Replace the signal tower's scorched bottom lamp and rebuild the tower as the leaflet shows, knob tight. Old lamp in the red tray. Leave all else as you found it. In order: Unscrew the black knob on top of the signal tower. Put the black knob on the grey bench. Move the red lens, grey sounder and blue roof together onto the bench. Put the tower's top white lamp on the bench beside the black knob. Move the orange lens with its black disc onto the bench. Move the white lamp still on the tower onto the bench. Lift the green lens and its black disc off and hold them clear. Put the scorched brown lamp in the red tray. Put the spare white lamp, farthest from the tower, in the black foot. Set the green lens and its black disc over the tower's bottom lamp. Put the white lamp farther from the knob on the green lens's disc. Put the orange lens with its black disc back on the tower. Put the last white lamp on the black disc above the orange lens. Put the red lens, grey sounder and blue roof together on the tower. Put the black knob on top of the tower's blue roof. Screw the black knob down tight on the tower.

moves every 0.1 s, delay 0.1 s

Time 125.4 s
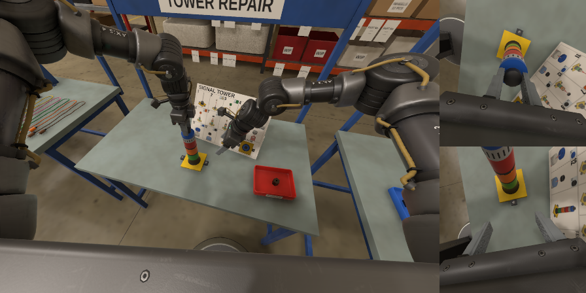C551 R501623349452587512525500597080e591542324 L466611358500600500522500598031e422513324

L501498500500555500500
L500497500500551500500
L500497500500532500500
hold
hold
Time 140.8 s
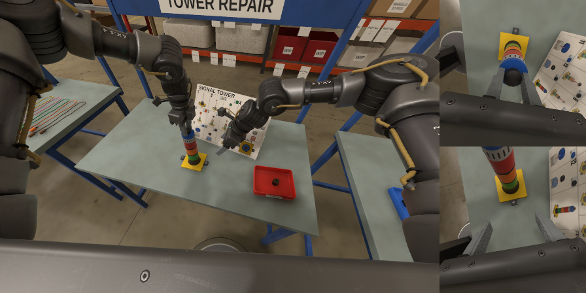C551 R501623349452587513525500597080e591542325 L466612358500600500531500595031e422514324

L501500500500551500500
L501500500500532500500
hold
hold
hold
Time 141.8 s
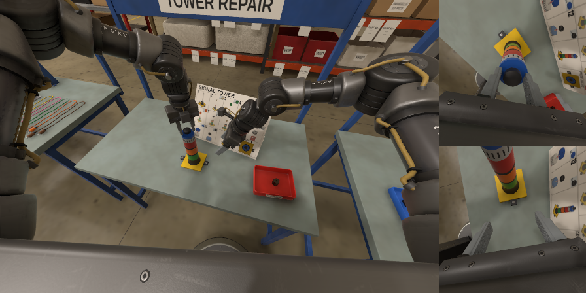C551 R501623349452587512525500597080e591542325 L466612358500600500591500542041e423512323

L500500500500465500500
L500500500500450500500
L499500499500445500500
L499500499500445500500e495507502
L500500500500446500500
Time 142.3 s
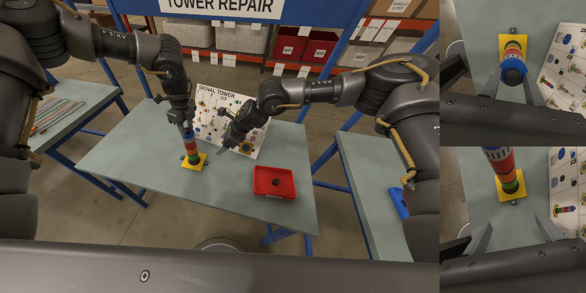C551 R501623349452587512525500597080e591542324 L466612358500600500545500589041e420516324

L501499500500445500500
L501500500500445500500
L500500500500445500500
L500500500500445500500
L500500499500444500500e499506502
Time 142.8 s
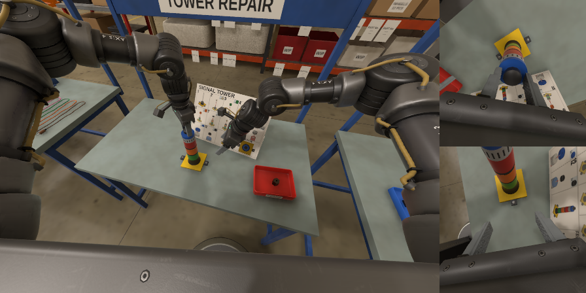C551 R501623349452587512525500597080e591542324 L466612358500600500438500579041e418521326

L500500500500444501500e502499500
L500500500500445501500
L501500500500445500500e500497499
L500500500500445500500
L500499500500444500500e501497499
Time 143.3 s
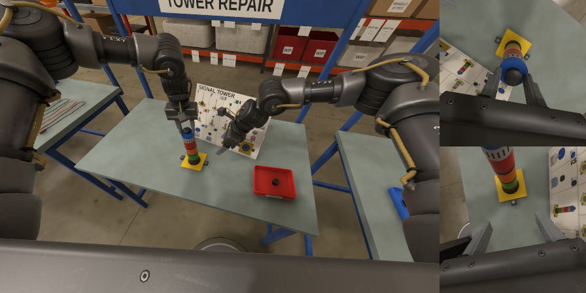C551 R500623349452587512525500597080e591542324 L466612358500600500401500485041e417523326

L500500500500445500500
L500500499500445500500e499503501
L500500499500446500500e501498500
L500500500500446500500
L500500500500445500500e501497499
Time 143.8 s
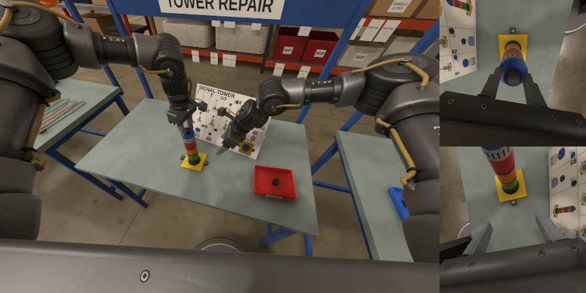C551 R501623349452587512525500597080e591542324 L466612358500600500463500407041e417523326

L500500500500445500500
L500499499500445500500e501500500
L500500499500445500500e501499500
L500500500500445500500e501500500
L500500500500445500500e501499500
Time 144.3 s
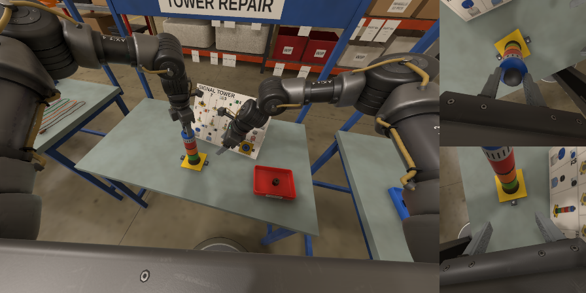C551 R501623349452587512525500597080e591542325 L466612358500600500562500421041e417522326

L500500500500445500500e500500500
L500499500500445500500
L500500500500457500500
L500500500500480499500
hold
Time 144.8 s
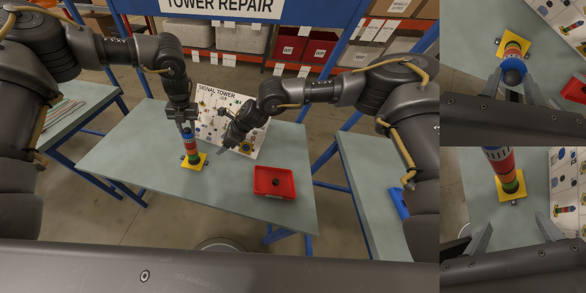C551 R501623349452587512525500597080e591542325 L466612358500600500600500500041e417524327

L500500499500500500500
L500500499
hold
L500500500500500500460
hold
hold
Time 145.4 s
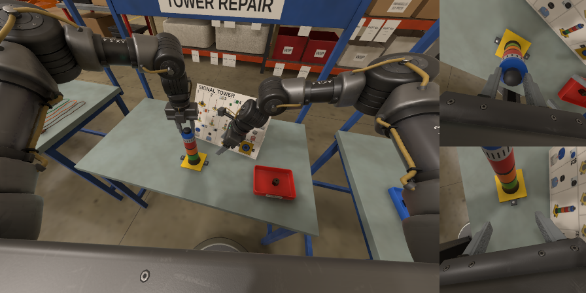C551 R501623349452587512525500597080e591542325 L466612358500600500600500501041e417525327

hold
hold
hold
L500500500500513500500
L500500500500535500500e503492498
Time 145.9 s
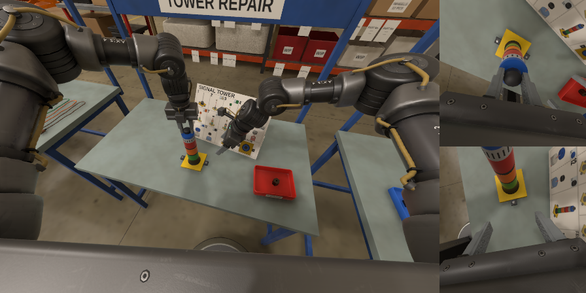C551 R501623349452587512525500597080e591542324 L466612358500600500600500498031e417525327

L500500500500549500500
L500500500500554500500
L500500500500556500500e505488497
L500500500500556500500
L500500500500555500500
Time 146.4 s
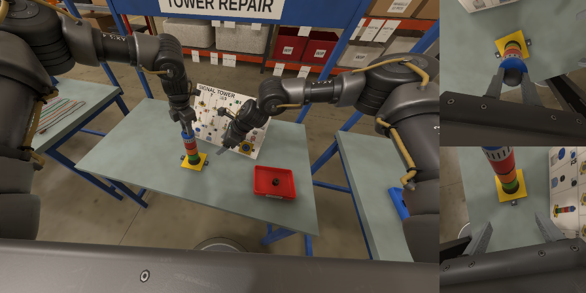C551 R501623349452587512525500597080e591542325 L466612358500600500566500424031e419520326

L500500500500555500500
L500500500500556500500e507488496
L500500500500555500500
L500500500500555500500e503496499
L500500500500555500500
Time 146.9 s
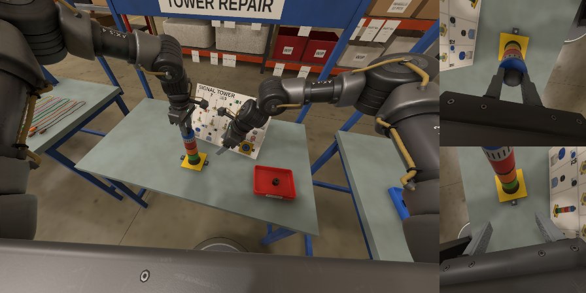C551 R501623349452587512525500597080e591542325 L466612358500600500458500409031e421514324

L500500500500556500500e500502501
L500500501500555500500
L500500501500555500500e501500500
L500500501500555500500
L500500501500555500500e500500500
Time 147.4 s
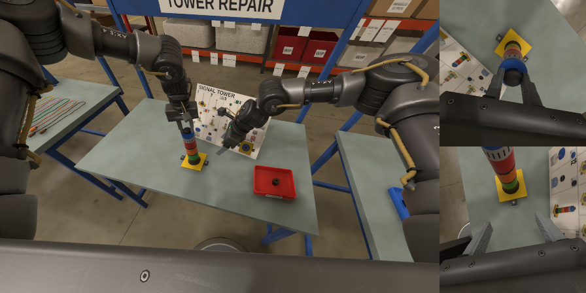C551 R501623349452587513525500597080e591542325 L466612358500600500400500491031e422514324

L500500501500555500500e500502501
L500500501500555500500e499503501
L500500501500555500500
L500500501500555500500e501498499
L500500501500555500500e499500500
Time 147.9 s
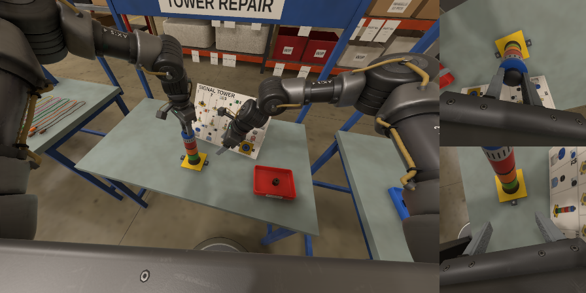C551 R501623349452587512525500597080e591542325 L466612358500600500434500575031e422514324

L500500501500555500500e499500500
L500500500500555500500e499500500
L500500500500556500500e499501500
L500500500500555500500e499501500
L500500500500555500500
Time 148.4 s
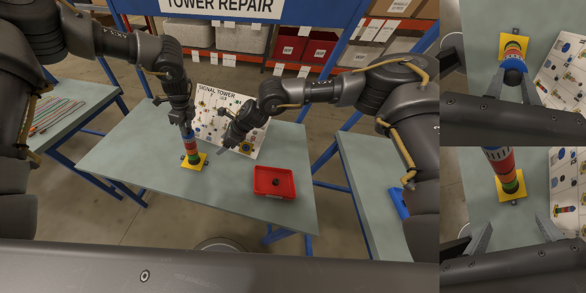C551 R501623349452587512525500597080e591542324 L466612358500600500542500591031e422514324

L500500500500555500500
L500500500500542500500
L500499500500520500500
L500499500500505500500
hold
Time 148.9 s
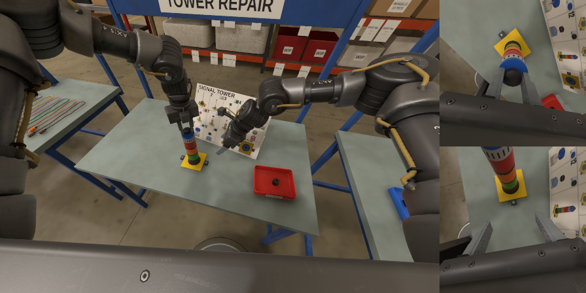C551 R501623349452587512525500597080e591542324 L466612358500600500590500543031e423512323

hold
L500499500500500500510
L500499500500500500509
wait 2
L500500500500488500500
L500500500500465500500
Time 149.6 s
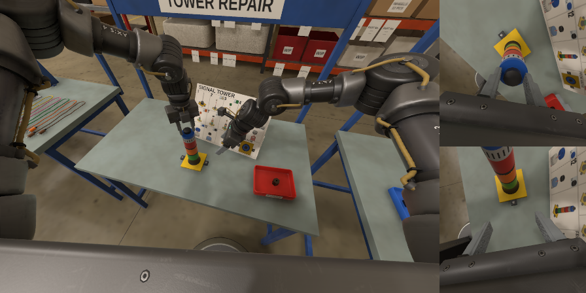C551 R501623349452587512525500597080e591542325 L466612358500600500590500543041e423512323

L500501500500450500500
L500501500500446500500
L500500499500444500500
L500499500500445500500
L500500500500445500500e495507502
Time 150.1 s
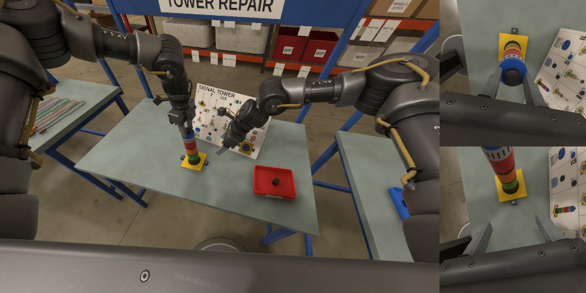C551 R501623349452587512525500597080e591542324 L466612358500600500526500597040e420517325

L501500500500445500500
L500500499500445500500
L500500499500445500500
L500500500500445500500e498506502
L500500500501446500500e501499500
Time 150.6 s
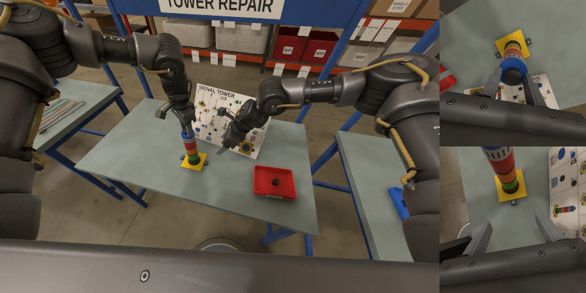C551 R501623349452587512525500597080e591542325 L466612358500600500430500571040e418522326

L500500500500446500500
L501500499500445500500e500500500
L500500500500444500500
L500500500500444500500e501499500
L500500500500445500500e502497499
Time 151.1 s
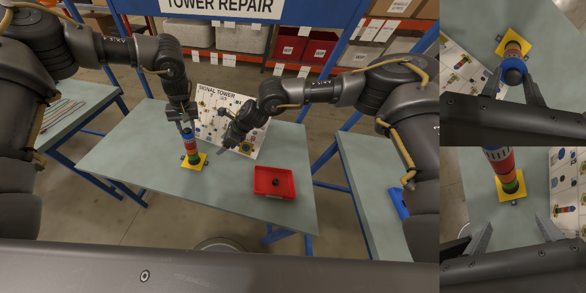C551 R501623349452587512525500597080e591542325 L466612358500600500403500475040e417523327

L500499499500445500500
L500500499500445500500e501499500
L500500500499445500500
L500500500500445500500e502498500
L500500500500445500500e501497499
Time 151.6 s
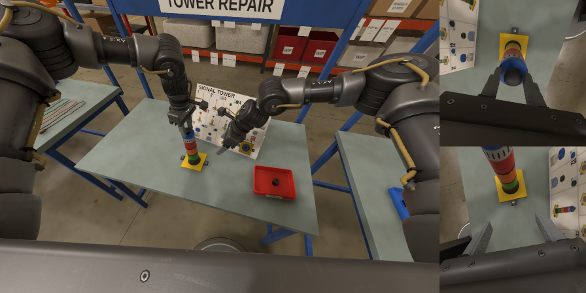C551 R501623349452587512525500597080e591542325 L466612358500600500473500404040e417523327

L500499499500445500500
L500499500500444500500e500500500
L500500500500445500500
L500500500500446500500e501499500
L500500500500445500500e501497499
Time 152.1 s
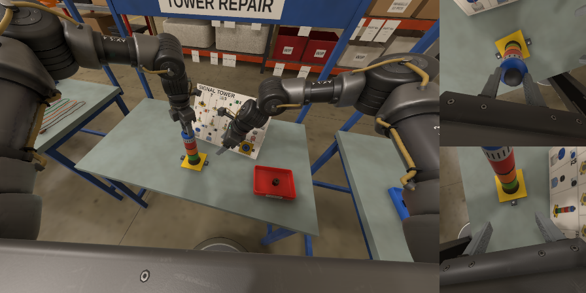C551 R501623349452587512525500597080e591542325 L466612358500600500570500428040e417523327

L500500499500445500500
L500500499500457500500
L500500500500479500500
hold
hold
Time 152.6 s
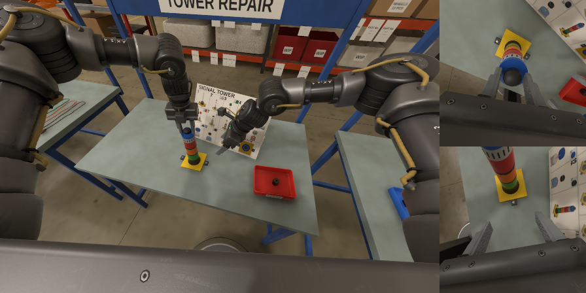C551 R501623349452587512525500597080e591542325 L466612358500600500600500501040e417525327

hold
L500500500500500500460
hold
hold
hold
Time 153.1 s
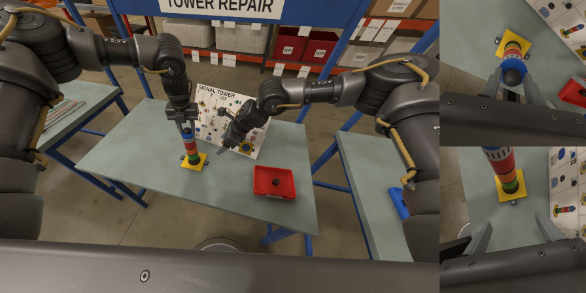C551 R501623349452587512525500597080e591542325 L466612358500600500600500501033e417525327

hold
hold
L500499500500513499500
L500499500500535499500e501492498
L500499500500550500500
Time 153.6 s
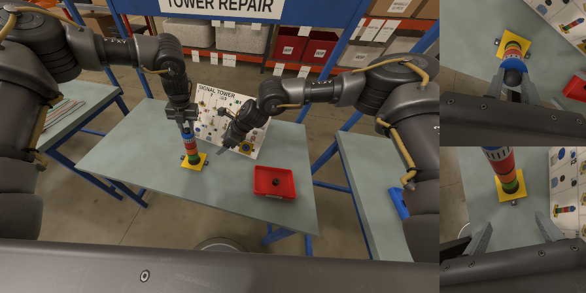C551 R501623349452587512525500597080e591542324 L466612358500600500599500486031e417525327

L500499500500554500500
L500499500500555500500e504490497
L500499500499555500500
L500499500499554500500e505488496
L500499500500555500500
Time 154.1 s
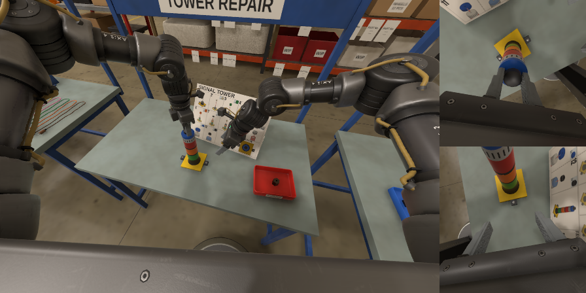C551 R501623349452587512525500597080e591542325 L466612358500600500540500408031e419519326

L499499500500556500500
L499499500499555500500
L499499500500556500500
L499499501500555500500e503496499
L499499501500555500500e500502501
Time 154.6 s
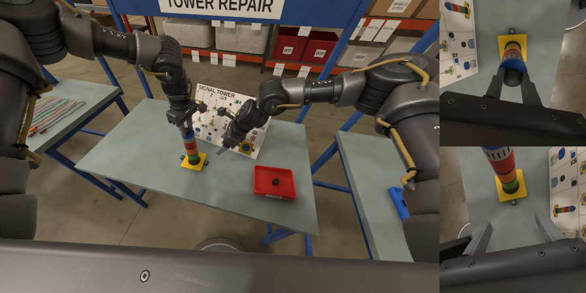C551 R500623349452587512525500597080e591542325 L466612358500600500440500420031e421514324

L500499501500555500500
L500499501500556500500e501501501
L500499501500555500500
L500499501500555500500e500502501
L500499501501555500500
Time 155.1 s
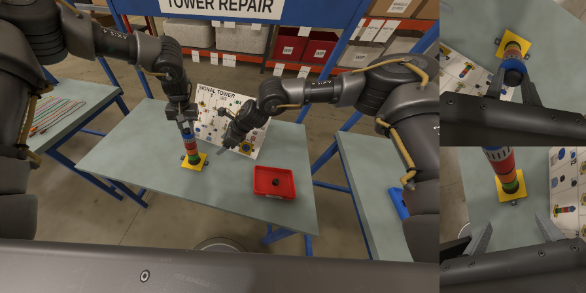C551 R501623349452587512525500597080e591542325 L466613358500600500401500512031e422514324

L500499501501555500500e500500500
L500499501500555500500
L501499501500555500500e500501500
L501499501500556500500
L501499501500555500500e499501500
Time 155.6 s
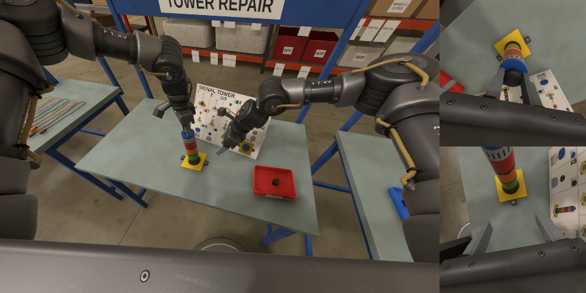C551 R501623349452587512525500597080e591542325 L466612358500600500460500592031e422515324

L501499501500555500500
L501499500500556500500e500499500
L501499500500556500500e499500500
L501499500500556500500
L501499500500556500500
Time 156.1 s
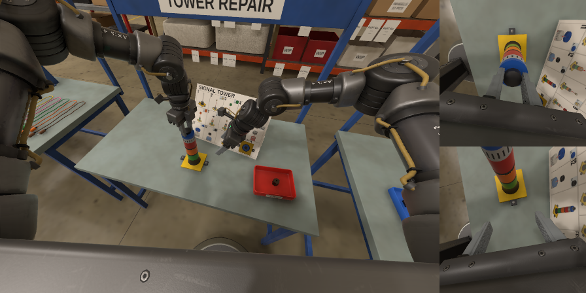C552 R501623349452587512525500597080e591542324 L466612358500600500558500581031e422515324

L501499500500545500500
L501499500500522500500
hold
hold
L501499500500501500529
hold
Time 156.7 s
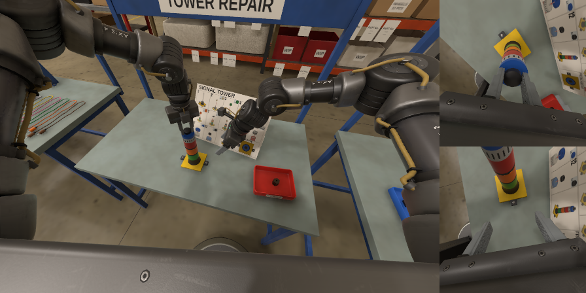C551 R501623349452587512525500597080e591542324 L466612358500600500590500544030e424512323

hold
hold
L499500499
hold
L499499500
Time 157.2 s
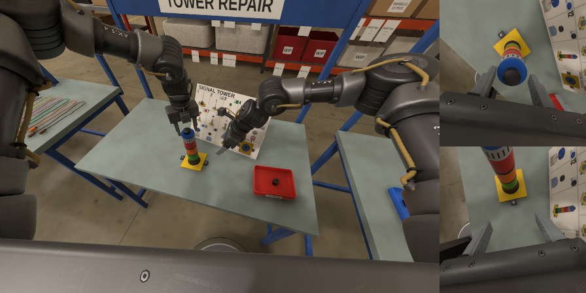C551 R500623349452587512525500597080e591542325 L466612358500600500590500543059e423512323

L499493500
L500486500
L500479499
L499473499
L492473498500496500500
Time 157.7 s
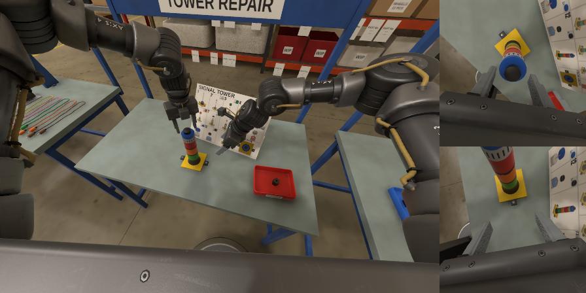C552 R501623349452587512525500597080e591542324 L466608358500600500590500543059e423508321

L484475496500492500500
L477484493499488500500
L471492492499485500500
L470496493500485500500
L473497493500486500500
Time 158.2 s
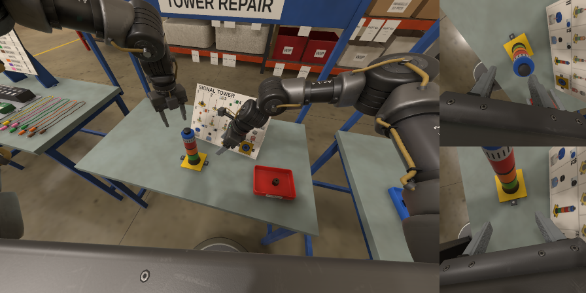C551 R500623349452587512525500597080e591542325 L458596356500600500583500555059e413502316

L480497494500489500500
L487497496500493500500
L494499498
hold
hold
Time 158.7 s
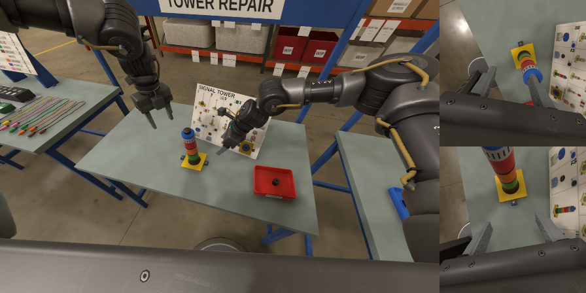C551 R501623349452587512525500597080e591542325 L447595353500600500571500571059e404502312

hold
hold
hold
hold
hold
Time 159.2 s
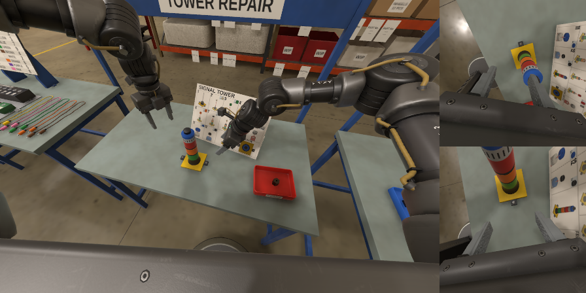C551 R501623349452587512525500597080e591542325 L447595353500600500571500571059e405502312

hold
hold
hold
hold
hold
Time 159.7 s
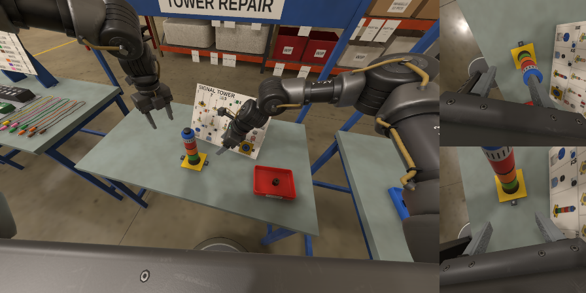C551 R501623349452587512525500597080e591542324 L447595353500600500571500571059e404502312

done
